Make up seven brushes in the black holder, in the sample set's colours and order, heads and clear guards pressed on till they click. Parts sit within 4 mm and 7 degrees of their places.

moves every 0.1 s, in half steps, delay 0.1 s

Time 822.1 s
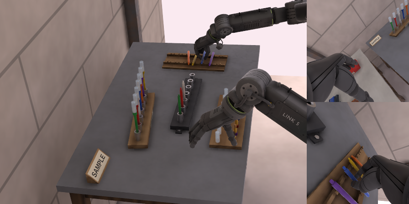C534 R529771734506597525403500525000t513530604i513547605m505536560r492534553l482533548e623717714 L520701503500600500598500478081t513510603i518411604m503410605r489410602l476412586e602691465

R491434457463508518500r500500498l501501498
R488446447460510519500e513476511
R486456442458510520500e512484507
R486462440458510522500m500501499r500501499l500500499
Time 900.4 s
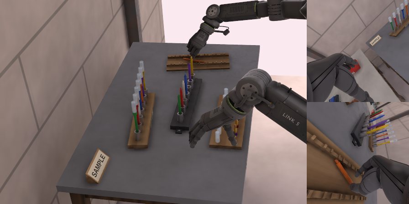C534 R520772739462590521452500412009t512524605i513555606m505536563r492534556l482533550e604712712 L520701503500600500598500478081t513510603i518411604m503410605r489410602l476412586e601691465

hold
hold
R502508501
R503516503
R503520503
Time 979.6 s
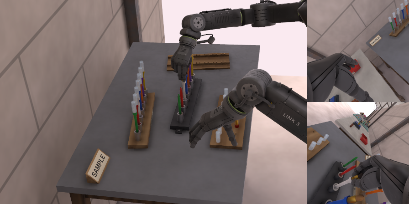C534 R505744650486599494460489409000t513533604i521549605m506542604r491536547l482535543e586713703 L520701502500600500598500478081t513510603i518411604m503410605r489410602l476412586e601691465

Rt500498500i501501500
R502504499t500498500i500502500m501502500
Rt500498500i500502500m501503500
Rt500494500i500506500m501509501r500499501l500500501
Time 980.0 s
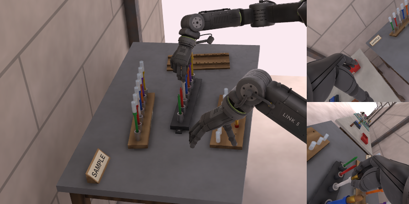C534 R505744650487599495460490409003t513531605i522551605m506543604r491536547l482535543e585712702 L520701502500600500598500478081t513510603i518411604m503410605r489410602l476412586e601691465

Rt500490500i500510500m501516501l500498502
Rt500492500i499510500m500517502r500498503l500499504
Rt500496500i498506500m499514501r500498504l500499503
R502496499i498500500m498502501r500499505
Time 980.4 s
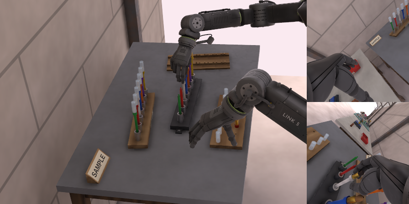C534 R505744650487599495460490409023t513523605i522560605m507557604r491535549l482533545e585713702 L520701503500600500598500478081t513510603i518411604m503410605r489410602l476412586e601691465

R502472499i499496500m499497500l500500501
R504442499i500495500m499495500r500501503l501500501
R512418493500502500500r500500502l501500501
R526412481499504498500t499500500i500498500l500500501
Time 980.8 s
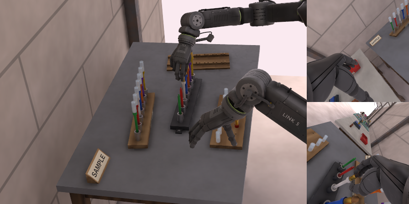C534 R505740650487599495460490409024t513522605i520559605m506558605r491534554l482533547e585711703 L520701503500600500598500478081t513510603i518411604m503410605r489410602l476412586e601691465

R553446459501508496500l500500501
R577492440502512493500l500500501
R593530429502514491500l500500501e532508518
R596550425502516491500l500500501
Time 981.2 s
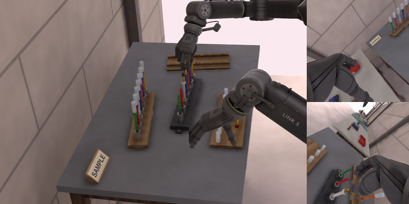C534 R512730644488599496456491411022t512522605i520557605m505557605r491534555l482533548e586707705 L520702502500600500598500478081t513510603i518411604m503410605r489410602l476412586e601691465

R596560427501516489500
R594566427499516490500l501500501
R590570428499516490500
R589574431500516492500
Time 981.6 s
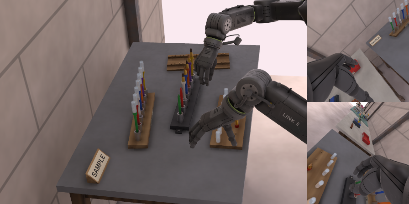C534 R528739631494600499447495415022t512522605i520557605m505557605r491534555l482533549e591711707 L520701502500600500598500478081t513510603i518411604m503410605r489410602l476412586e601691465

R584576434502514491500
R579574439502512491500
R563570450500510494500
R548564462
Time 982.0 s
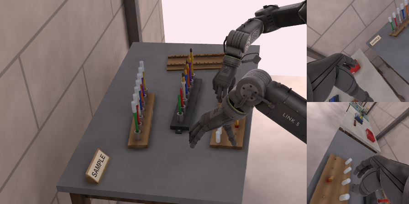C534 R543752620499600500439499420022t512522605i520557605m505557605r491534555l482533550e593720703 L520701502500600500598500478081t513510603i518411604m503410605r489410602l476412586e601691465

R529544478
hold
hold
hold
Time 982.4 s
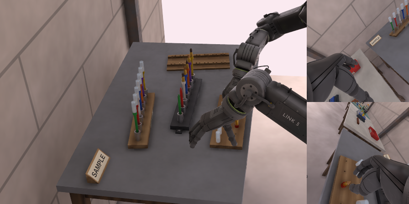C534 R549761615500600500437500422022t512522605i520557605m505557605r491534555l482533550e595726701 L520701502500600500598500478081t513510603i518411604m503410605r489410602l476412586e601691465

hold
R501518502
R501536502
R502550501
R502552499
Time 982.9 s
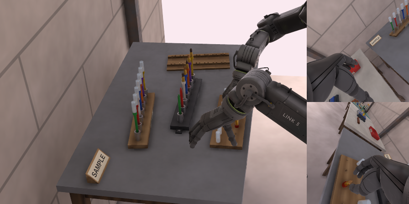C534 R549763615500600500437500422022t512522605i520557605m505557605r491534555l482533550e596727700 L520701502500600500598500478081t513510603i518411604m503410605r489410602l476412586e601691465

R502546499
R502536499
R502522501
hold
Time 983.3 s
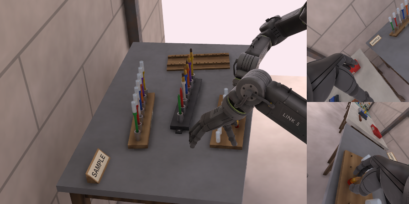C534 R549771615500600500437500422022t512522605i520557605m505557605r491534555l482533550e598729700 L520701502500600500598500478081t513510603i518411604m503410605r489410602l476412586e601691465

hold
Rt500503500i500497500m500498500
R500502500t500505500i500495500m500496500
Rt500505500i500495500m500496500
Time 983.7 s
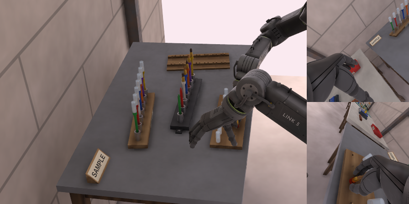C534 R549772615500600500437500422020t512523605i520555605m505556605r491534555l482533550e598730699 L520701502500600500598500478081t513510603i518411604m503410605r489410602l476412586e601691465

Rt500505500i500495500m500496500
Rt500505500i500495500m500496500
Rt500505500i500495500m500496500
Rt500505500i500495500m500496500
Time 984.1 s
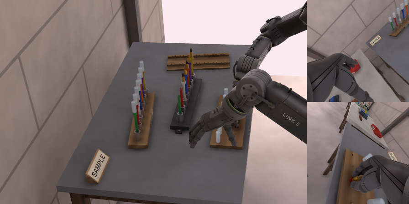C534 R549772615500600500437500422008t512529605i520549605m505551605r491534555l482533550e598730699 L520701502500600500598500478081t513510603i518411604m503410605r489410602l476412586e601691465

Rt500500499i500496500m500496500
Rt500500499i499500499m500496500
Ri499500499m500495500
Rt501502500i499498500m501500500
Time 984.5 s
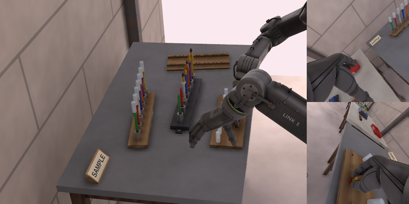C534 R549772615500600500437500422005t512529604i520547605m505547605r491534555l482533550e598730699 L520701502500600500598500478081t513510603i518411604m503410605r489410602l476412586e601691465

Rt501507498i499495499m500499499
R502498501t501509498i499494499r500500497l500500498
R502478501m499497498
R501452502
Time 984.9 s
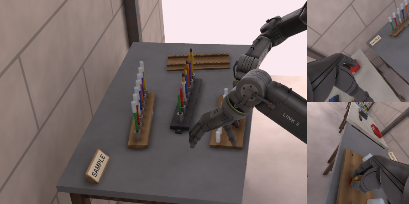C534 R549772615500600500437500422004t512530604i520547606m505547605r491534554l482533549e598730699 L520702502500600500598500478081t513510603i518411604m503410605r489410602l476412586e601691465

R486422508501500502500i499494498m500496498r500500498l500500498
R467402517500500506500r500500498
R442398530498500509500r500500498l501500498e465442518
R424404539498500509500t501508497i498493497r500500498l501501498
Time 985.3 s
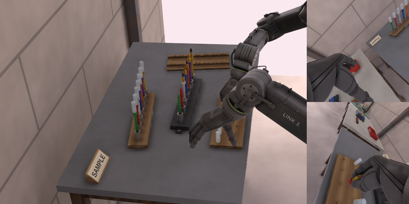C534 R546758617498600500437498422003t512530605i520546606m505545604r492534551l482533546e595725701 L520701502500600500598500478081t513510603i518411604m503410605r489410602l476412586e601691465

R407414548499500511500t501509497r500500498
R398426550499500511500r500501498l500500498
R392436554499500511500t501510497l500500498
R388446555499500511500r500501498
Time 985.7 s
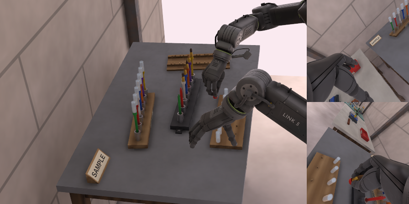C534 R529744624492600499438494422003t512530604i520546606m505545604r492534549l482534544e589716703 L520701502500600500598500478081t513510603i518411604m503410605r489410602l476412586e602691465

R386456555499500511500l500501499
R390470554499500511500r500501499
R405488548
R425506539500502506500
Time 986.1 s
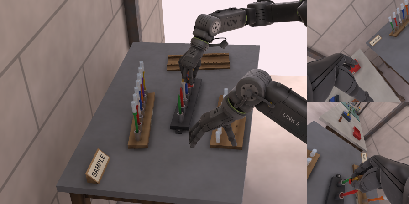C534 R509736634487599498438490422002t512530604i520546606m505545604r492535547l482535543e584711702 L520702502500600500598500478081t513510603i518411604m503410605r489410602l476412586e602691465

R455512525
hold
R495504503
hold
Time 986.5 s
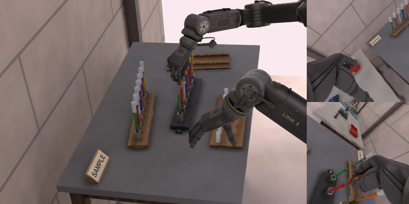C534 R502738638485599498438489422002t512530604i520546606m505545604r492535547l482535543e581711699 L520702503500600500598500478081t513510603i518411604m503410605r489410602l476412586e602691465

hold
R507506502498500499500
R511512503
R511516503497500497500
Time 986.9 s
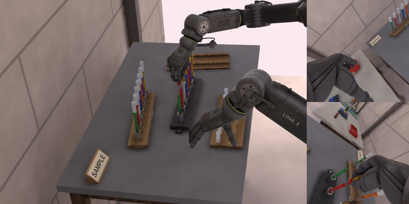C534 R502738638486599497438489422002t512530604i520546606m505545604r492535547l482535543e581711699 L520702502500600500598500478081t513510603i518411604m503410605r489410602l476412586e602691465

R507520502498500499500
R504520501
R502520501
R502518501
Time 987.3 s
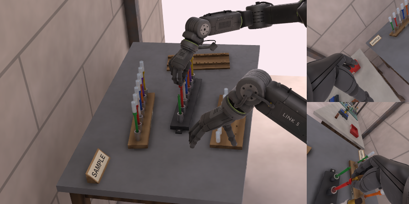C534 R503741638487599496438488423002t512530604i520546606m505545604r492535547l482535543e582713700 L520702502500600500598500478081t513510603i518411604m503410605r489410602l476412586e602691465

R502518501
R502516501
hold
R501512502
